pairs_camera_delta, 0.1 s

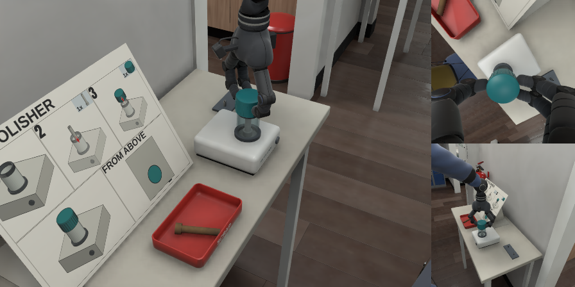R 71 -87 1007, 0 78 63, -40 -58 71, 50, tips 0 -38 165, 15 34 162, -15 34 163. Camera 1566, 0 -78 -63

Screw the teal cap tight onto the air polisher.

position x=+0 y=+1 z=+0 rotation rx=+0.0 ry=+17.5 rz=+14.1 grip=-16 thumb thumb_x=+0 thumb_y=+9 thumb_z=-5 index index_x=+0 index_y=-5 index_z=-4 middle middle_x=+0 middle_y=-7 middle_z=-5
